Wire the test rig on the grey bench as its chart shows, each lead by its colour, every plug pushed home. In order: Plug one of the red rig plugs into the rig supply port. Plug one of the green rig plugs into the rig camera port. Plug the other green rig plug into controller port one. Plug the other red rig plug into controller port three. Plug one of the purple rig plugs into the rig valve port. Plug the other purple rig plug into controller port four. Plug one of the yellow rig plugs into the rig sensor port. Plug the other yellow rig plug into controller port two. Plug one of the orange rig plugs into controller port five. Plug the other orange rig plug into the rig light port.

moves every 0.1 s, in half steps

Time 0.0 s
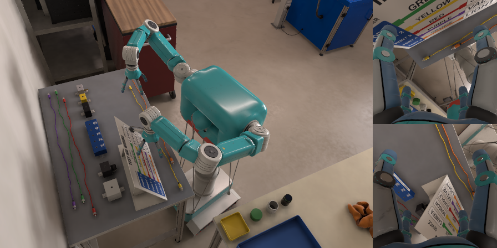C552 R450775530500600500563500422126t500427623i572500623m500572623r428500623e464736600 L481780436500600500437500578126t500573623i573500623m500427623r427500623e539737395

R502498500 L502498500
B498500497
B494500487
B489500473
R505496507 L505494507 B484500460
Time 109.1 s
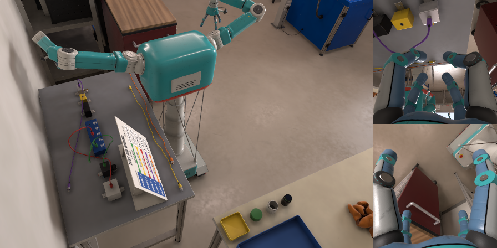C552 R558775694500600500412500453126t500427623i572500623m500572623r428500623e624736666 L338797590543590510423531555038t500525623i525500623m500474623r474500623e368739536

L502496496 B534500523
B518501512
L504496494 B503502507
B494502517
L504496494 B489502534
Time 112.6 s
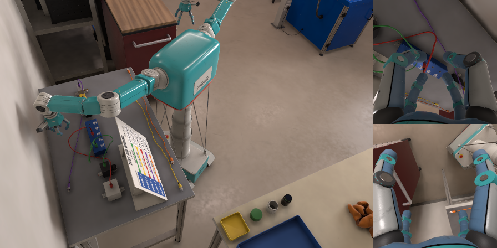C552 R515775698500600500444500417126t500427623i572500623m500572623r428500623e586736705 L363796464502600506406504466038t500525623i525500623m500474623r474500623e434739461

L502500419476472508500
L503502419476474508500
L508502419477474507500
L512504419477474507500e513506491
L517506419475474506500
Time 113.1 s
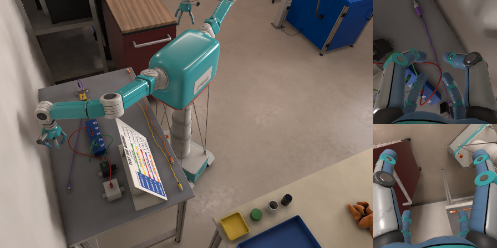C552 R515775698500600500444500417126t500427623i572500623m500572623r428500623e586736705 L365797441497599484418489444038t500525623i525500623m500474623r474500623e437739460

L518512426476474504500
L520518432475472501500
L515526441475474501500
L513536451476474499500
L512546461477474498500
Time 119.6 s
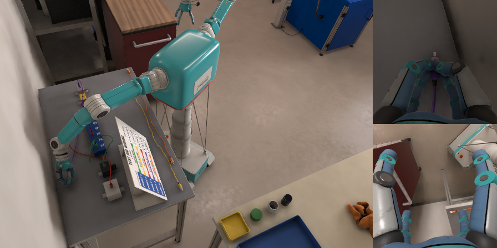C552 R515775698500600500444500417126t500427623i572500623m500572623r428500623e586736705 L372842415513574435442452434007t500504621i506500622m500484622r485500622e415755472

L502498501t500486491i476500482m500523487r523500486
Lt500485490i475500481m500523486r524500485
Lt500485489i474500479m500524484r525500484
Lt500484488i473500478m500525483r526500483
Li472500477m500526482r527500482
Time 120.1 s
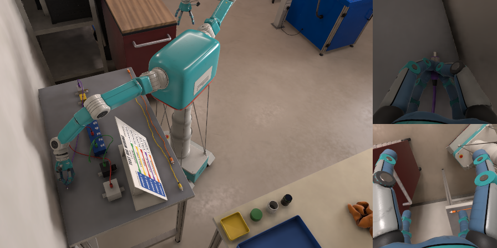C552 R515775698500600500444500417126t500427623i572500623m500572623r428500623e586736705 L372842415513574435442452434006t500504621i506500622m500485621r485500622e415755472

Lt500483487i471500476m500527482r528500481
L501494503503504499500i471500475r528500480
L502484510506512501500m500527481
L503474517510520503500
L504466524514528502500
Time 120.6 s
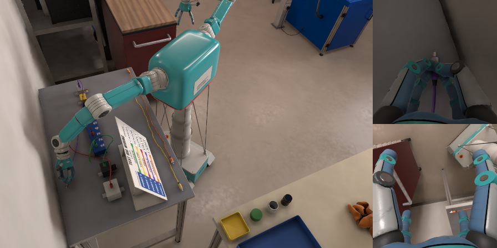C552 R515775698500600500444500417126t500427623i572500623m500572623r428500623e586736705 L372840417508577437437455437005t500503620i506500622m500485621r485500622e419750469

L504460529518532500500
L503460530520532501500
L504460529519532498500
L504460529519532498500
L504460529519532498500
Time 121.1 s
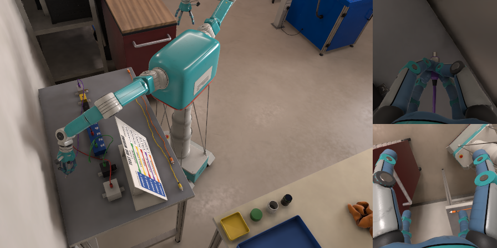C552 R515775698500600500444500417126t500427623i572500623m500572623r428500623e586736705 L373830425491587451420465452005t500503620i506500622m500485621r485500622e434740461

L504462529518532495500
L504462529517534493500
L501462530517534493500e538496485
L501462530517532493500
L503462530518532491500
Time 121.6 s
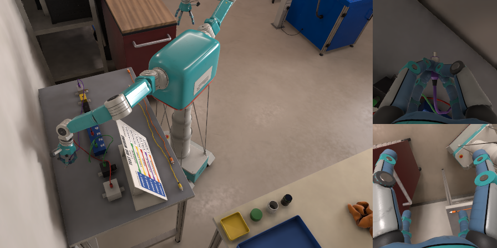C552 R515775698500600500444500417126t500427623i572500623m500572623r428500623e586736705 L373821434484594470407476474005t500503620i506500622m500485621r485500622e445737457

L503462530516532490500
L502464532514532489500
L501466534514532489500r527500481
L501468534513532486500
L501468534513534486500
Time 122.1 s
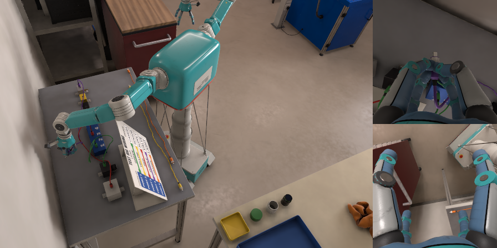C552 R515775698500600500444500417126t500427623i572500623m500572623r428500623e586736705 L374812443488598487401488500005t500503620i506500622m500485621r485500622e448737456

L502470537513534486500
L503472539511532486500
L501474540511532483500
L501476540509532482500
L502478541508532484500
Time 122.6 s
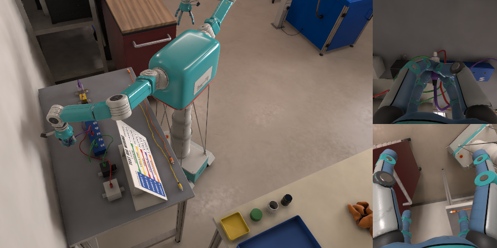C552 R515775698500600500444500417126t500427623i572500623m500572623r428500623e586736705 L374805454500600500405500530005t500503620i506500622m500485621r485500622e444737457

L504480542508532484500
L506482543506532483500
L504484546505532480500
L503486548505532480500
L503486548504532482500
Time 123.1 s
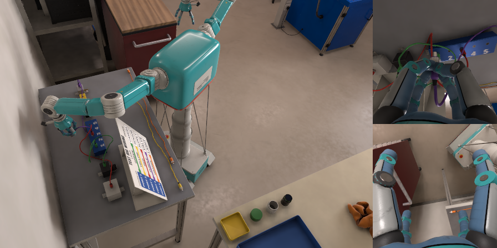C552 R515775698500600500444500417126t500427623i572500623m500572623r428500623e586736705 L375801467517598503419512557005t500503620i506500622m500485621r485500622e437738460

L505488549502532483500
L506490552500532482500
L506490552499532479500
L504490551498532481500
L506492552498532481500
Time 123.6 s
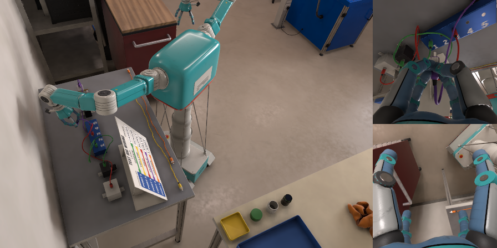C552 R515775698500600500444500417126t500427623i572500623m500572623r428500623e586736705 L377799480534594495443525578005t500503620i506500622m500485621r485500622e428739465

L507494550498532481500
L507496550495532482500
L508500548494534484500
L508506548493532483500
L509514546493532483500e463502535
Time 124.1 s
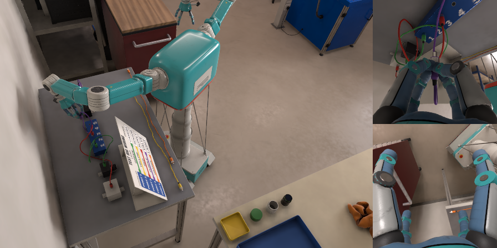C552 R515775698500600500444500417126t500427623i572500623m500572623r428500623e586736705 L379799493545587479474535590005t500503620i506500622m500485621r485500622e418741472

L508520544493532483500
L507528541492532485500
L509544536489532486500
L508562529489532486500
L506582520488530488500
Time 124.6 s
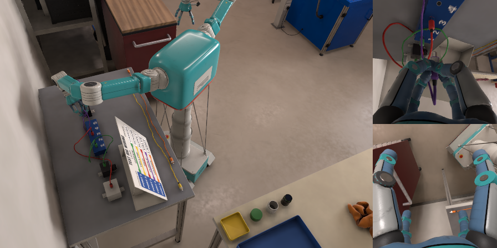C552 R515775698500600500444500417126t500427623i572500623m500572623r428500623e586736705 L381809503547577457507545589005t500503620i506500622m500485621r485500622e408744483

L505586513491524491500
L505570504495518493500
L504544502497510496500t500483486i469500473m500529479r529500479
L503518499498504499500t500484488i471500476m500527481r527500481
hold
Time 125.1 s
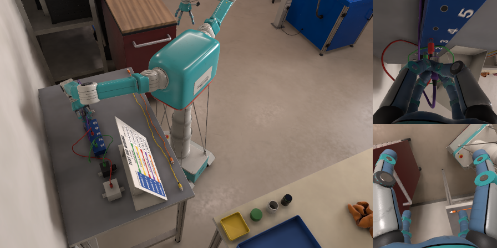C552 R515775698500600500444500417126t500427623i572500623m500572623r428500623e586736705 L381825505545572447522549584005t500503620i506500622m500485621r485500622e403751489

hold
hold
L501514503501500503500
L502530505
L501536503
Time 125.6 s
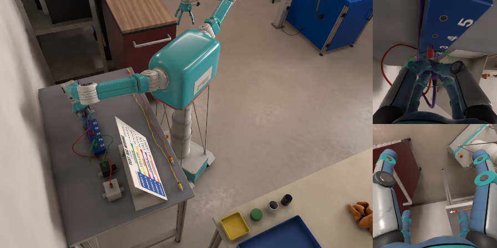C552 R515775698500600500444500417126t500427623i572500623m500572623r428500623e586736705 L381829505544572447522549584005t500503620i506500622m500485621r485500622e402753490

L500532500502500501500
L503522499
L503510499
hold
hold
hold
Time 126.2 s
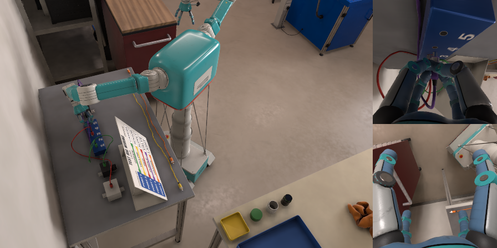C552 R515775698500600500444500417126t500427623i572500623m500572623r428500623e586736705 L381834505544573447522549585005t500503620i506500622m500485621r485500622e401755491

L503504499
L504508497
L502510496
L501508498
L503506499501500503500
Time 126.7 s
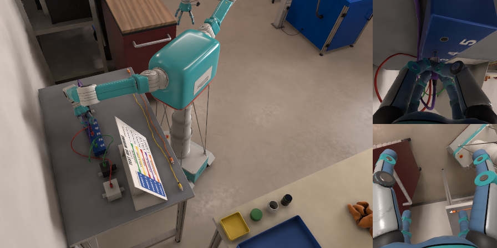C552 R515775698500600500444500417126t500427623i572500623m500572623r428500623e586736705 L382836505543573447521549585005t500503620i506500622m500485621r485500622e401756491

L503504499
L501504498
L500504500t500483487i469500473m500529479r529500479
Lt500480484i467500468m500532475r532500475
L501502498t500478481i464500464m500535471r535500471
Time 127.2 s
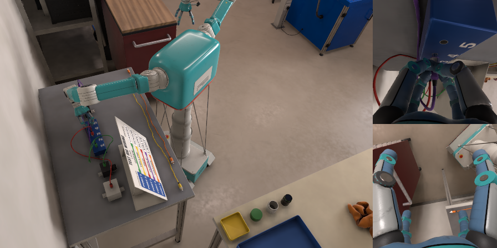C552 R515775698500600500444500417126t500427623i572500623m500572623r428500623e586736705 L382837505543573447521549585004t500502620i506500622m500485621r485500622e401757491

Lt500477479i463500461m500536468r536500468
Lr536500469
Lt500477480
L501506498
L501510498
L501514498501500498500
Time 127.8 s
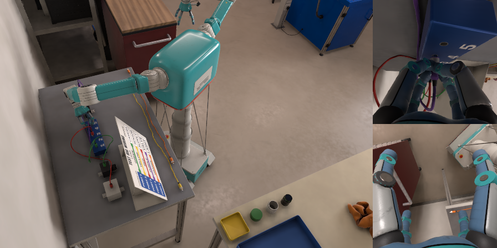C552 R516775698500600500444500417126t500427623i572500623m500572623r428500623e586736705 L382837505543573447521549585004t500502620i506500622m500485621r485500621e401757492

L501516498
L501518498
L502520496
hold
Lm500536469r536500468
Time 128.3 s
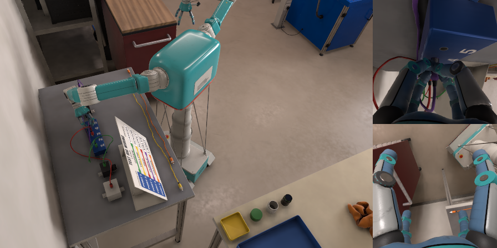C552 R516775698499600500444500417126t500427623i572500623m500572623r428500623e586736705 L382839505544573447521549585004t500502620i506500622m500485621r485500621e400758493

L501508498
L501504498
hold
hold
L503502499t500482486i469500473m500530479r530500478
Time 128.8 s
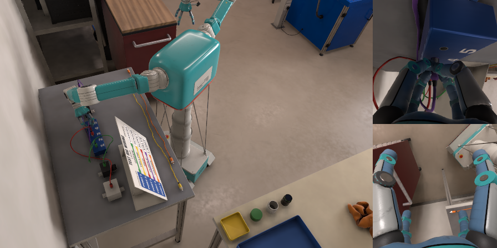C552 R516775698500600500444500417126t500427623i572500623m500572623r428500623e586736705 L382839505544573447521549585004t500502620i506500622m500485621r485500621e400758492

L503500499500500500500t500494496i488500493m500512495r512500495
Lt500501500i501500500m500499500r499500500
L502500501t500502500i502500500m500498500r498500500
Lt500503499i502500499m500498499r497500499
L500496500t500503499i502500499m500498499r497500499
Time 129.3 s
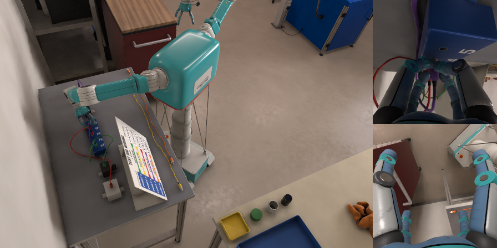C552 R515775698500600500444500417126t500427623i572500623m500572623r428500623e586736705 L382839505544573447522549585012t500506620i510500623m500481622r482500622e400758492

L493480510t500516502i515500500m500487501r487500501
L482460523t500517503i515500500m500484501r486500501e494480517
L479432525t500515503m500489501r491500501e496472513
L481410522501500503500i507500500m500498500r499500500e505462498
L495398506511500510500m500504500r504500500
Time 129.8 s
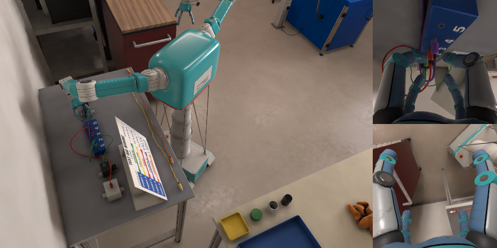C552 R515775698500600500444500417126t500427623i572500623m500572623r428500623e586736705 L377823510542574448521548585043t500524623i525500623m500468623r471500623e400752494

L506392492519500516500t500502500m500506500
L514392480523500518500
L517400475523500518500
L517420475517500515500
L515444478513500511500
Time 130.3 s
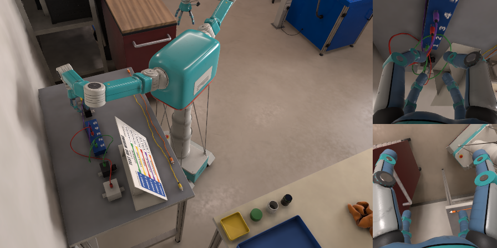C552 R515775698500600500444500417126t500427623i572500623m500572623r428500623e586736705 L381799506530588464515534593039t500526623i526500623m500474623r474500623e414740477

L508470488
hold
L500498500500500500500
hold
hold
